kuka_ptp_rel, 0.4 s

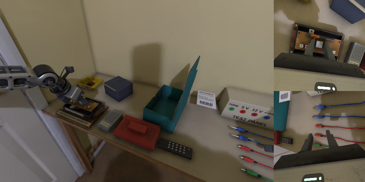R joints 27 56 -22 112 -108 73 17, 479 -246 84, 43 42 -80, 34 -90 -28, 42. L joints 33 97 -51 110 -102 44 24, 413 471 57, 47 2 -88, 4 -100 0, 30. Torso joints 337. Base. Head 26 36. Camera 119 38 446, 73 36 -59, 44 -90 0

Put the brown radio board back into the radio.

R: PTP_REL {A1 -0.10, A2 0.08, A3 0.07, A4 0.04, A5 0.06, A6 -0.07, A7 -0.03}
L: PTP_REL {A1 0.70, A2 0.93, A3 1.03, A4 0.84, A5 1.27, A6 1.40, A7 -0.30}
L: GRIP(32.9)
